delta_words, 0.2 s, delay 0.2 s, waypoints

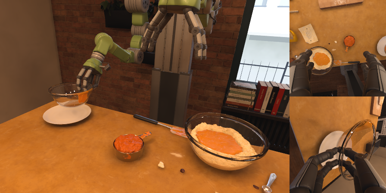R -260 306 783, -27 78 -57, -35 -63 -69, 0, tips 18 -5 144, 18 8 147, -18 9 147, -18 -5 145. L 73 69 475, -7 99 -10, -84 -1 55, 126, tips 18 74 147, 18 -74 147, -18 -74 147, -18 74 147. Camera 417, 2 39 92, 100 -4 0

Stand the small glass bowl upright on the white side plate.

R left 31 down 25 away 17 cw 5 tipleft 1t499531477i501456465m501453459r501540467 L right 1 tipaway 0
